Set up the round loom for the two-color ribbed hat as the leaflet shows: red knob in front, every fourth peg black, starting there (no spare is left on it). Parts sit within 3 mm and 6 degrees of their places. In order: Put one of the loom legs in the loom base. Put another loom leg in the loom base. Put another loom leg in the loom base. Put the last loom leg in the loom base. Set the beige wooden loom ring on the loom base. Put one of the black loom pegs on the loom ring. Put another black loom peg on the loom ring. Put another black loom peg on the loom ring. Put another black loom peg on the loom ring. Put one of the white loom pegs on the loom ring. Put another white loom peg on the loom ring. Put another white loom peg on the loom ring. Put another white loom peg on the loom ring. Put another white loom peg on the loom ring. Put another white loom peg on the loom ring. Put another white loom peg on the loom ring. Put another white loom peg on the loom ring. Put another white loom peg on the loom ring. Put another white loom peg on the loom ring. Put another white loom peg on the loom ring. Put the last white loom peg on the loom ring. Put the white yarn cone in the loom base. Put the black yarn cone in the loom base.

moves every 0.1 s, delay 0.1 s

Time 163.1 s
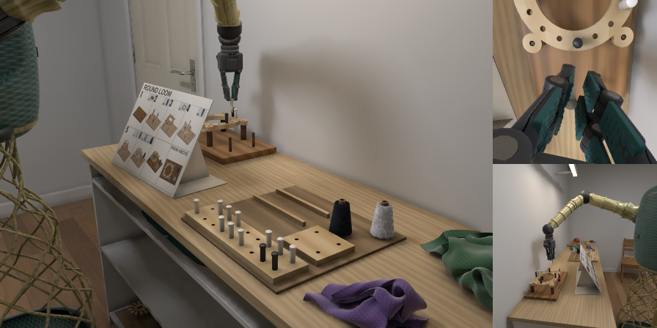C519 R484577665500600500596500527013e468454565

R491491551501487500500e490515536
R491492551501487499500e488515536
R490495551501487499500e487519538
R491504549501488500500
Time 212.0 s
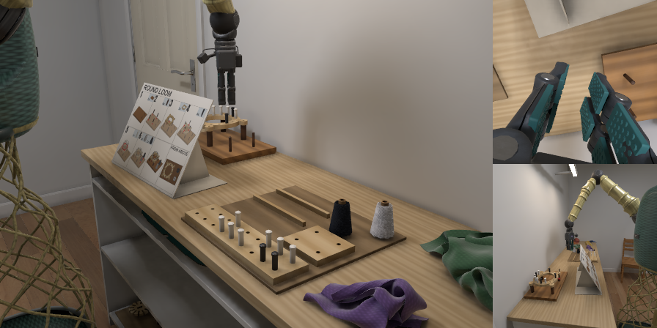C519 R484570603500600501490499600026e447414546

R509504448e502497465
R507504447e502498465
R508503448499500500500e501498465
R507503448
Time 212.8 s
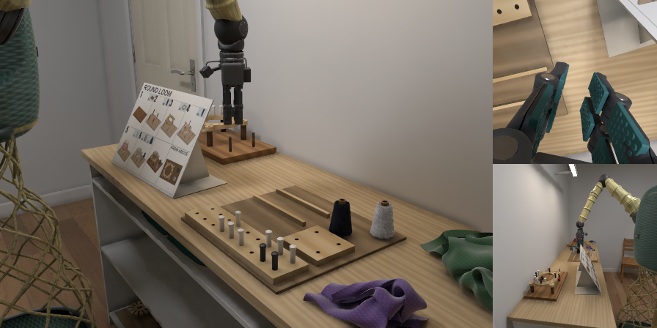C519 R490574557500600501492499600026e448413512

R501504447
R500503448
R498503448
R496503447
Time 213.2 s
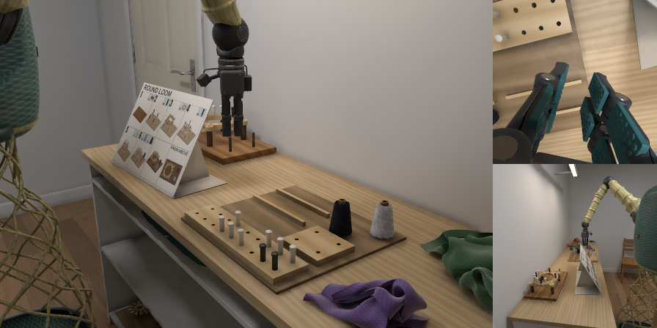C519 R490575533500600501492499600026e445414495

R494503448
R491503448499501500500
R489503448e484499473
R488509452
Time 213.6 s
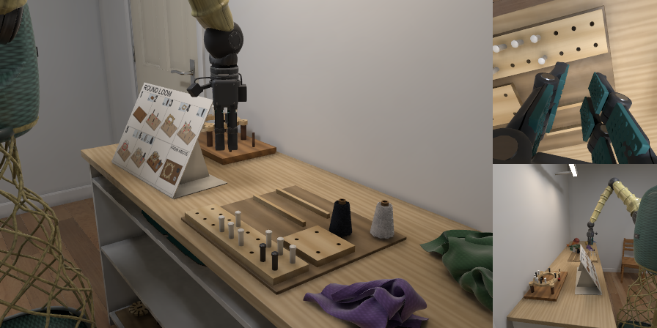C519 R487577510500600501493499600026e438415478

R487520457
R490531466
R494539477
R497541487
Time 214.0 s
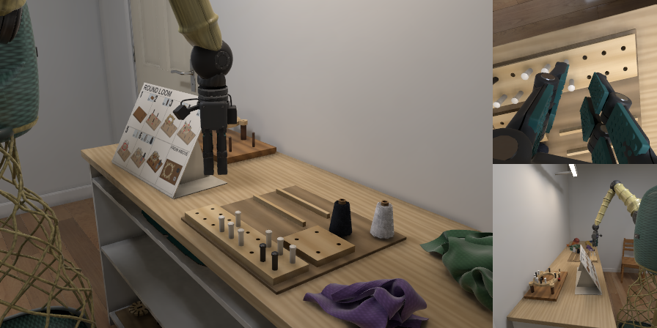C519 R482587493500600501493499600026e437419469

R498537495
R498529499
R498524500
R500518500
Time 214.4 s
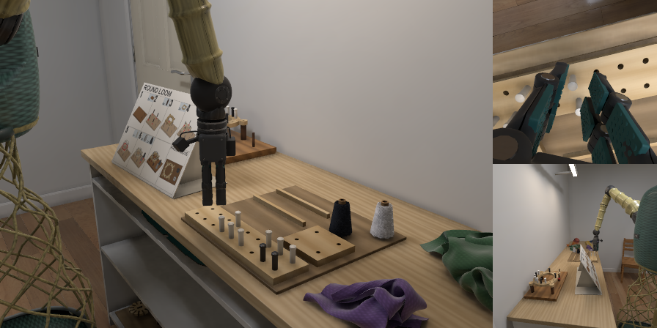C519 R481603490500600500493500600026e449430473

R500513500
R499507501
R499502501
hold
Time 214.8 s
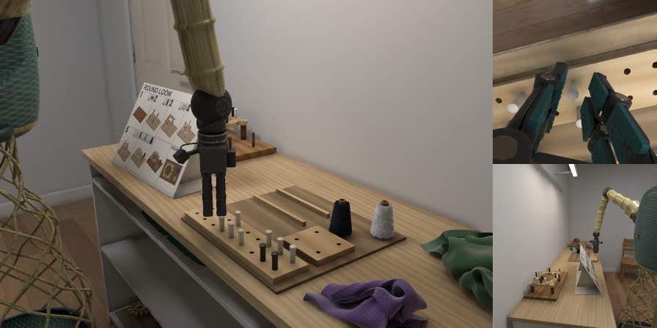C519 R481608490500600500493500600026e454434477

hold
hold
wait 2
R499499501
hold
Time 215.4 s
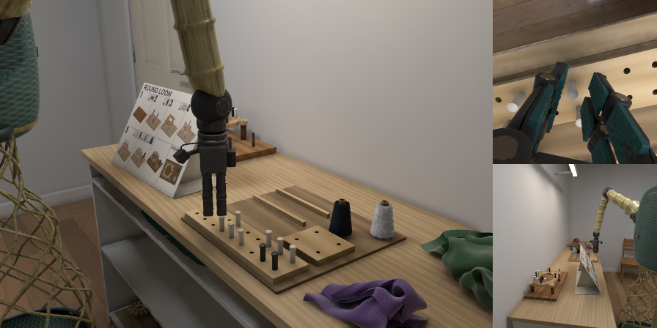C519 R481608491500600500493500600026e454434477

hold
hold
R499505500
R499511501
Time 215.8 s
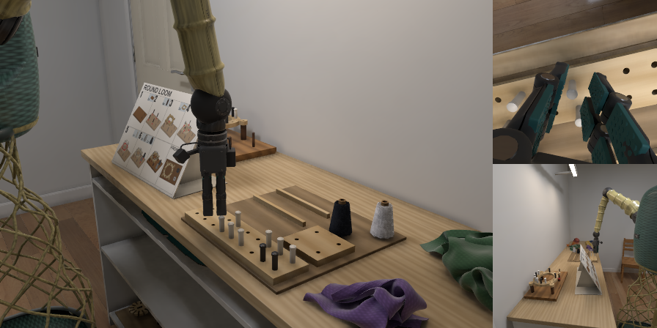C519 R481608491500600500493500600026e454434477

R500512501
R500510500
R499506500
hold
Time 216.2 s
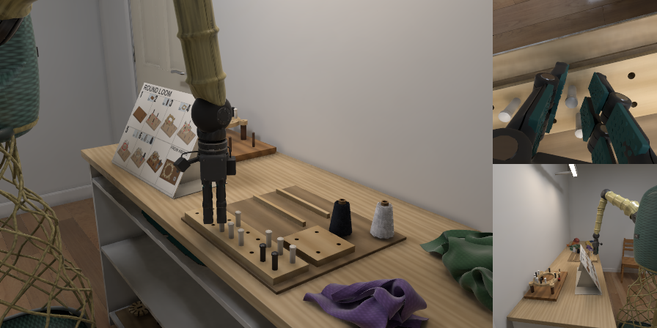C519 R481614491500600500493500600026e458438480

hold
R500499500500500500481
hold
hold
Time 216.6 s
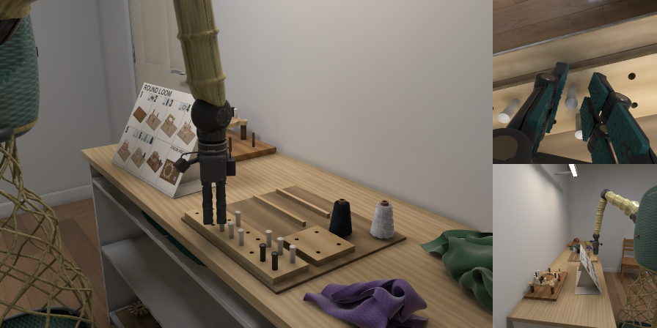C519 R481614491500600500493500600020e458438480

hold
R499498501
R499493501
R500486501
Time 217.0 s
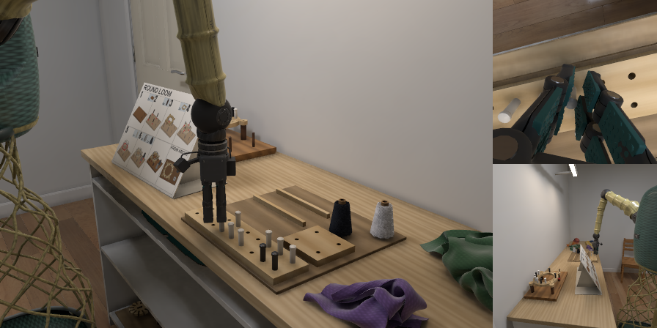C519 R481613491500600500493500600013e458438480

R500478501
R499470500
R499459500e472468492
R499450501
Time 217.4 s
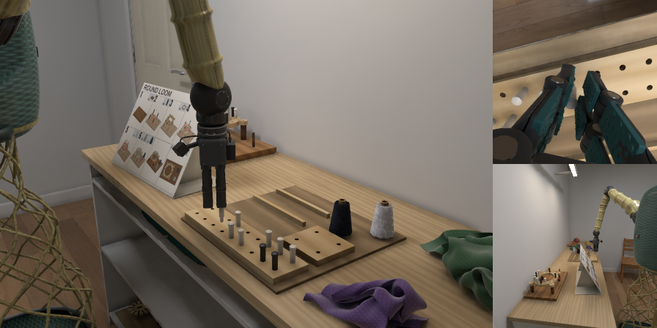C519 R481602491500600501493499600013e451431475

R500446505
R501446509
R506453520500499501500
R510464533500498501500
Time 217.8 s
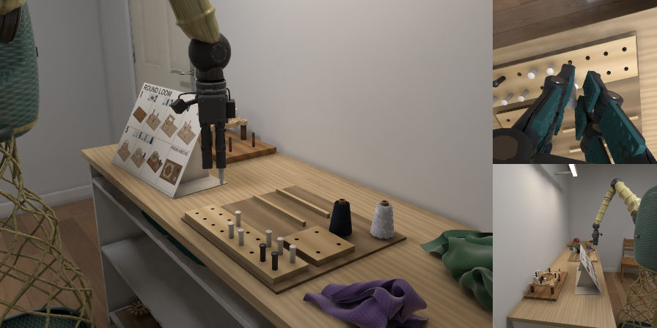C519 R482579493501600501493500600013e435416471

R513479545499497500500
R513491552500497500500
R510497555501497500500
R507497554501497500500
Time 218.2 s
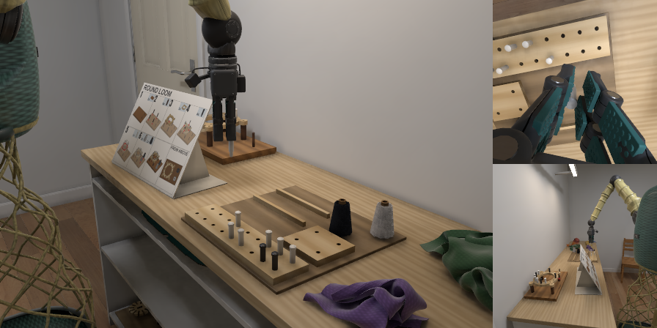C519 R487571513500600499489501599013e434410479

R505497554501497500500e515502527
R503496555501497500500e513502527
R501496555501496500500e512501532
R499497556501496500500e511500534
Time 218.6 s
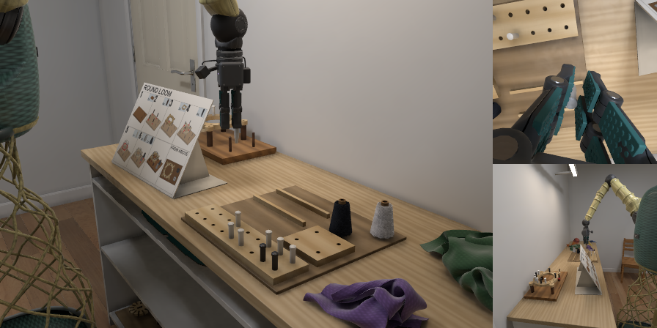C519 R489570537500600500484500599013e441411493

R497497555501497499500e509501535
R496497555501497499500e507501535
R494497555501497500500e506501535
R493496555501497500500
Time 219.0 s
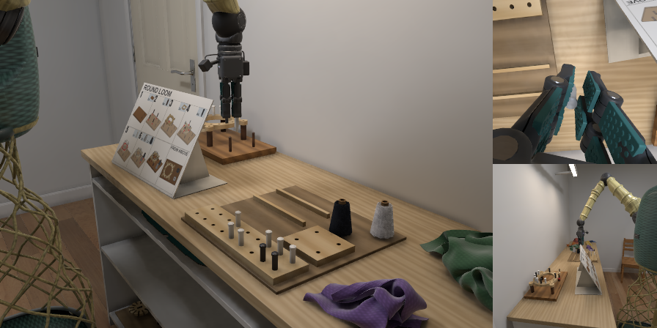C519 R489569561500600500479500598013e445410509

R492497554501496500500
R491497554501496500500
R491497554501497500500
R490497554501497500500
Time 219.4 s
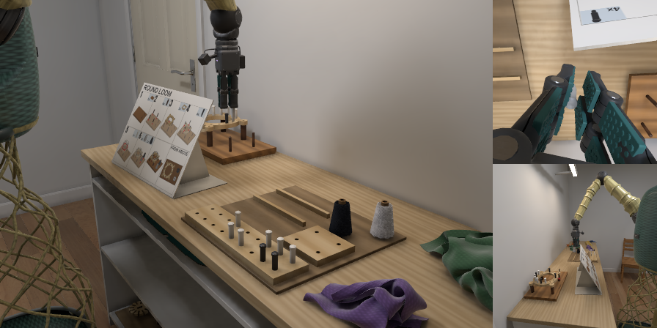C519 R485568585500600500473500596013e447411526

R490497554500497500500
R490496554500496500500
R489497554501496500500
R488497553501497500500e496505535
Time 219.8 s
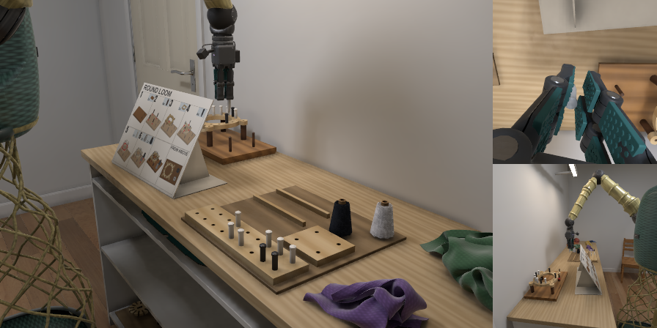C519 R481566609500600499468501595013e447413542

R487497553501497500500e495506536
R486496554501497500500e495507534
R485497553501496500500e494508534
R484497552501496500500e494508534
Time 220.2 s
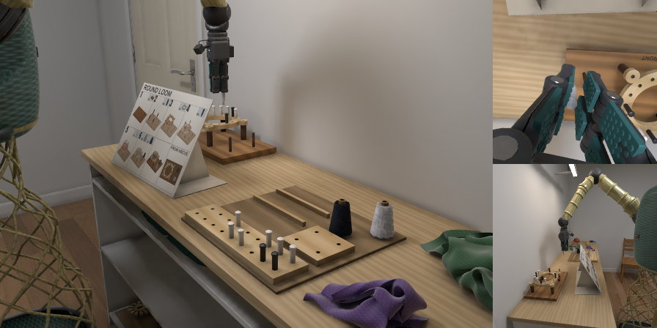C519 R476565632500600500464500593013e445416558

R483497550500497500500
R481497551500497500500
R478498550501497500500
R476497550501497500500
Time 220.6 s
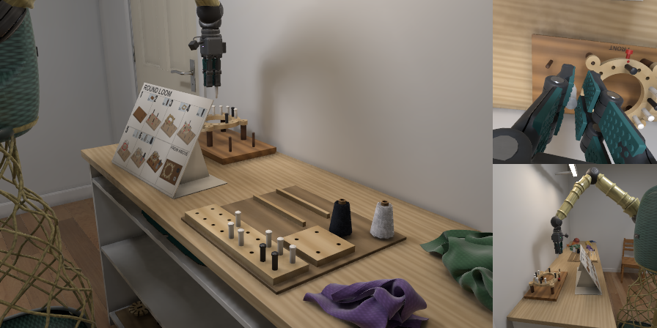C519 R468564655500600499459500591013e442420573

R473497547501497500500
R472498546501497500500
R470503544500497500500
R471511541500497500500
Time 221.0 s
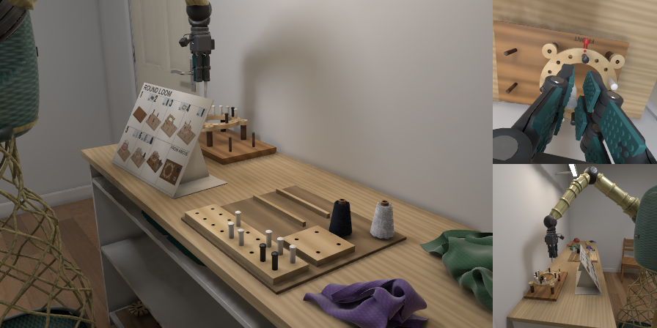C519 R456563676500600500455500589013e437424587

R477527531501497500500
R484539520
R492537510e496522523
R498526503e497514514
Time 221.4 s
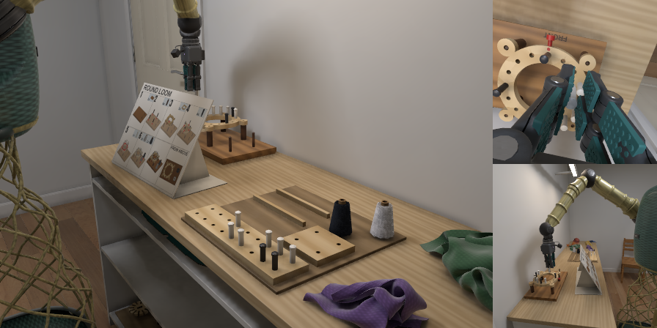C519 R447576688499600500452500588013e433433601

R499512500e500507505
R500503499e500501501
hold
hold
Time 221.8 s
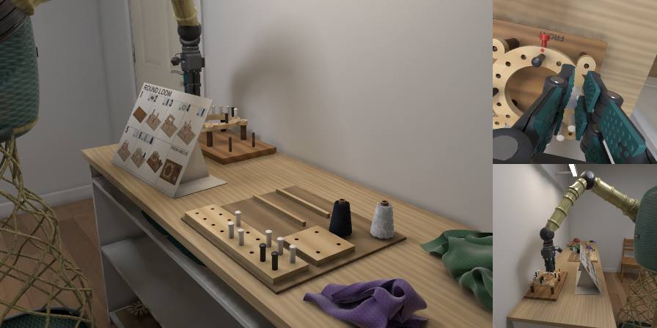C519 R447581688500600500452499588013e432437605

hold
hold
R500510499
R501521499
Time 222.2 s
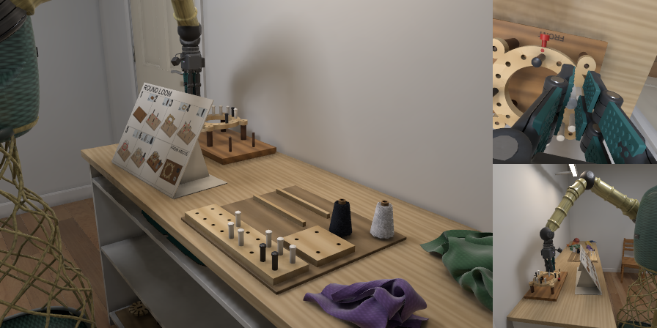C519 R447581688500600500452499588013e432437605

R501524500
R501520500
R499515499
R499510500
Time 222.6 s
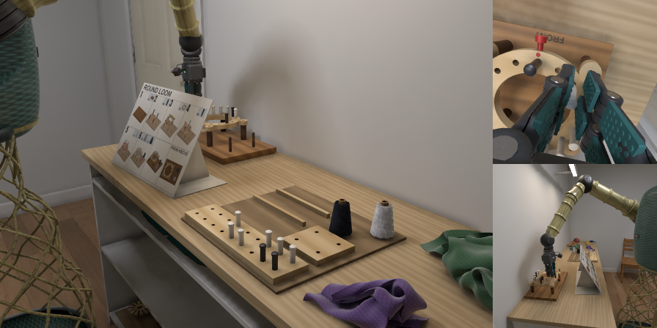C519 R447591688499600500452500588013e434443608

R500508500
R500508500
R500505500
hold
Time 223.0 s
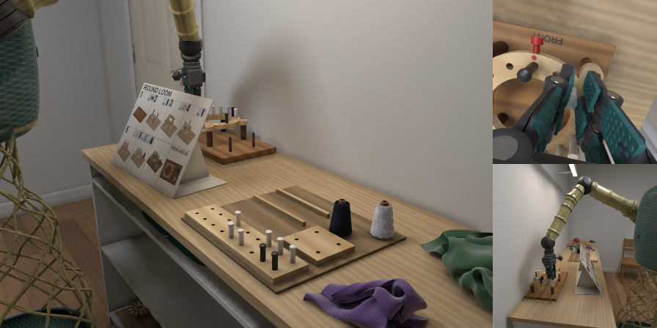C519 R447595688499600500452499588013e434446610

hold
hold
R500500500500500500510
R500500500500500500507
hold
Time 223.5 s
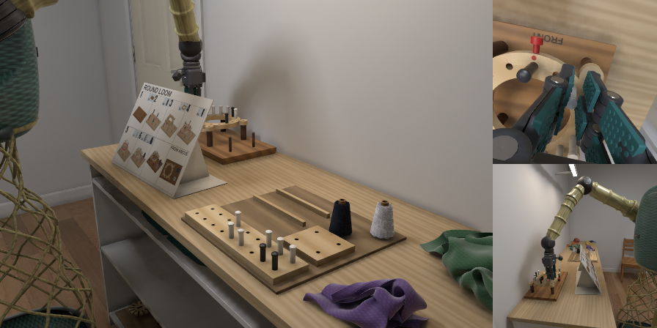C519 R447595688500600501452499588014e434446610

R500500500
R500498500
R500489500
R502479498
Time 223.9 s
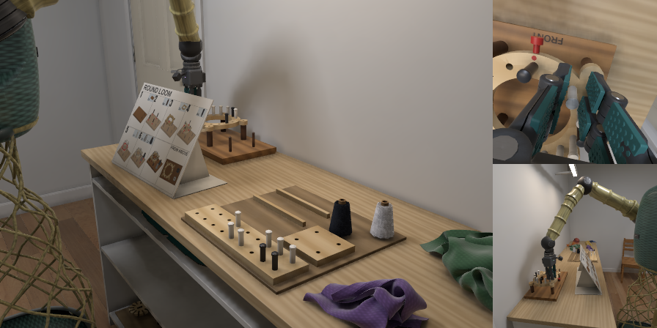C519 R447594688500600500452499588020e434446610

R509472489
R517470478500501500506
R526480467500503500500
R531492460499503500500
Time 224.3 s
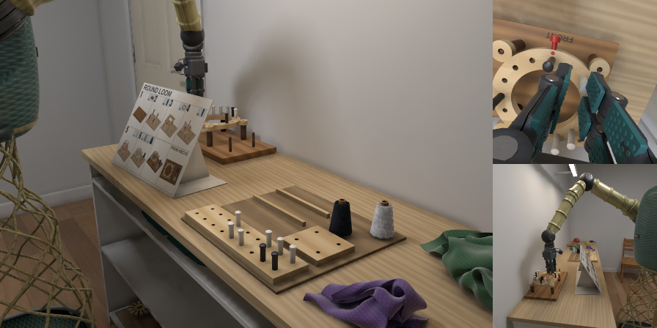C519 R451584683500600501452499588020e436437603

R532499456499503500500
R530499455500503500500
R527499452500504500500
R525499452499504500500
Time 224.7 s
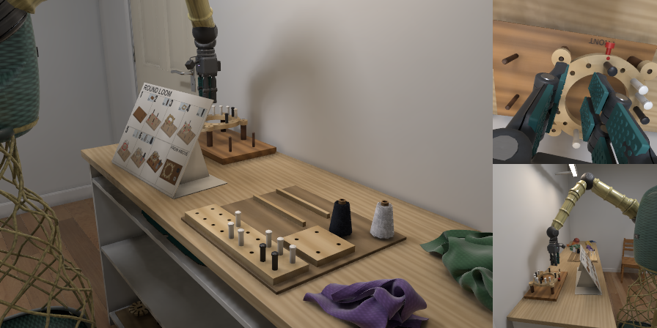C519 R465581664500600501457500590026e443432589

R524499451499503500500
R522499451499503500500e510490468
R520499450500504500500e508489469
R519498449500504500500
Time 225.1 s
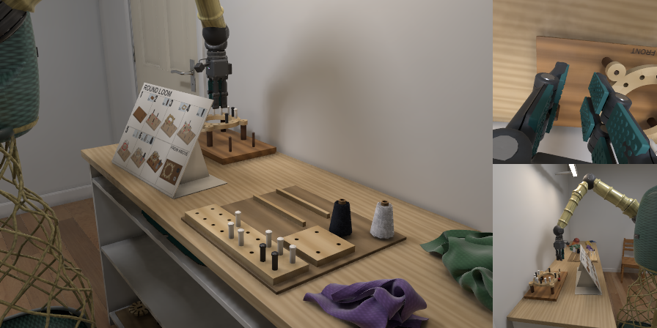C519 R475581643500600500462500592026e449428574

R517498448499503500500
R517499448499503500500
R515499448499503500500
R513499448499504500500
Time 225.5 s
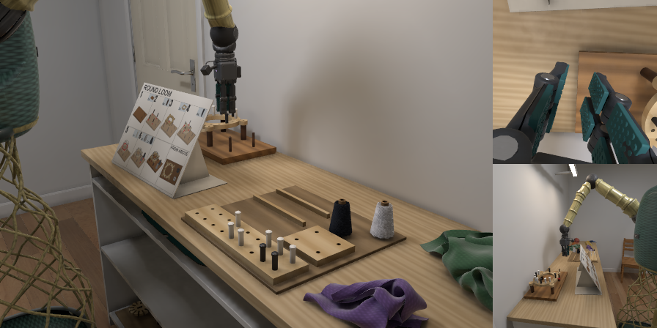C519 R483580620500600501467499594026e452424558

R513499447499504500500
R512498447500503500500
R512499447500503500500e501493465
R512499447499504500500e499494467
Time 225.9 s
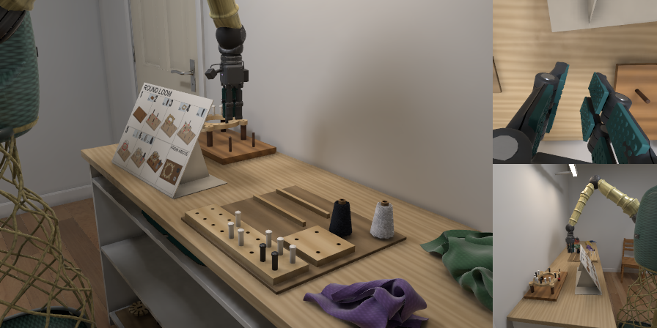C519 R488580596500600501472499596026e454421541

R511499448499504500500
R511498448499503500500
R509498446499503500500
R508499446499504500500
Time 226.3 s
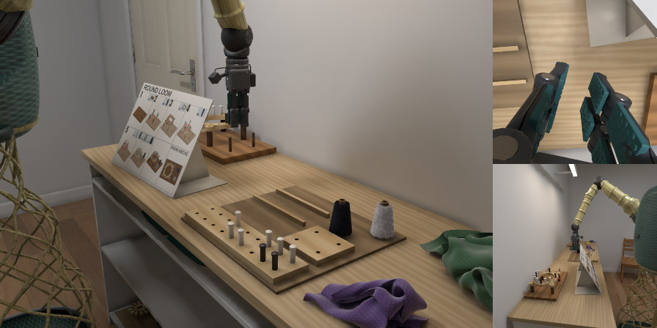C519 R493579573500600501477499597026e454419524

R507499447499504500500
R506499447499503500500
R504498446499503500500
R502498445500503500500e489497465
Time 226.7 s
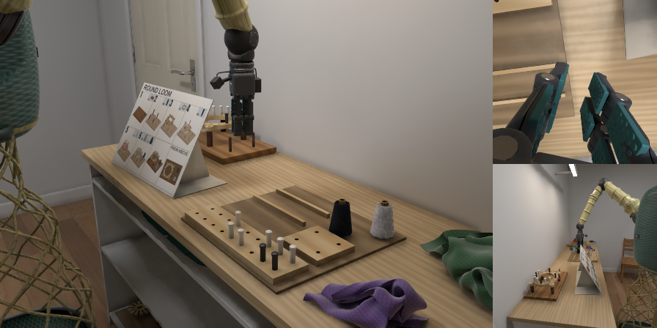C519 R497579549500600501482499598026e452419505

R499498446500503499500e487496466
R497498447499504499500
R494499447499504500500
R491501447499503500500
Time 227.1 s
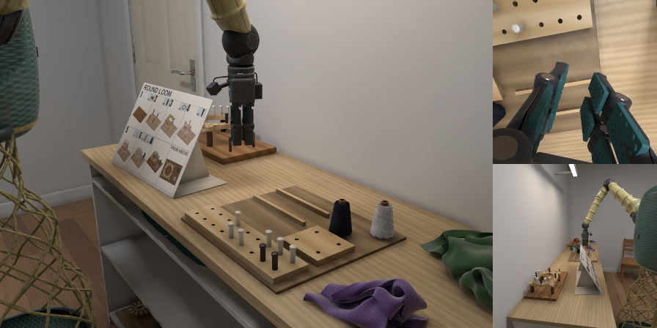C519 R496578525500600501487499599026e446418488

R490509450499503500500
R490519455499503500500
R492531468
R495540480499501500500
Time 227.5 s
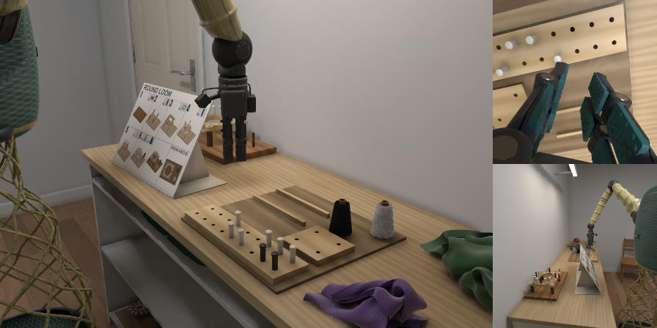C519 R492583503500600501492499600026e441420474

R498540490
R499535496
R499528499
R499522500
